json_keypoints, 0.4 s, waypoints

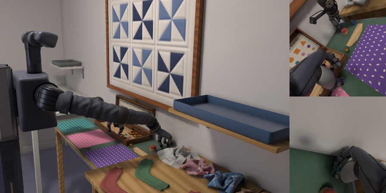R 730 -206 16, 1 0 -100, 91 -41 1, 13, tips 16 33 124, 23 61 125, 6 61 125, -10 43 56, -22 42 51. L 508 26 78, 0 0 -100, -86 51 0, 34, tips 15 -22 124, 23 -71 126, 6 -72 125, -10 -41 66, -22 -39 60. Base. Camera -215 -1473 705, 52 82 -23, 85 -53 1
{"right": {"points": [729.1, -206.0, 135.9, 715.2, -199.7, 15.8, 745.0, -213.1, 16.0], "thumb": [15.5, 33.2, 124.4], "index": [22.9, 61.0, 125.4], "middle": [6.1, 60.8, 124.8], "ring": [-9.8, 43.0, 55.8], "little": [-21.8, 41.8, 50.8]}, "left": {"points": [507.5, 25.8, 198.4, 484.8, 40.1, 78.3, 531.3, 12.2, 78.4], "thumb": [14.9, -22.3, 124.5], "index": [23.5, -71.4, 125.5], "middle": [6.0, -71.6, 124.9], "ring": [-9.8, -40.5, 65.6], "little": [-21.6, -38.6, 59.5]}, "base": [0.0, 0.0, 0.000]}

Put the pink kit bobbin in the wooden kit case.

{"right": {"points": [728.7, -205.7, 135.7, 720.6, -202.1, 15.5, 739.2, -210.4, 15.8], "thumb": [15.5, 43.2, 121.4], "index": [21.9, 55.4, 123.8], "middle": [6.1, 56.8, 123.8], "ring": [-10.3, 42.6, 55.7], "little": [-21.3, 41.4, 51.1]}, "left": {"points": [357.4, 48.8, 184.0, 342.9, 72.0, 64.0, 371.3, 25.5, 63.9], "thumb": [15.0, -22.2, 124.5], "index": [23.3, -71.8, 125.5], "middle": [6.0, -71.7, 124.9], "ring": [-9.9, -40.3, 65.8], "little": [-21.3, -38.6, 59.0]}}
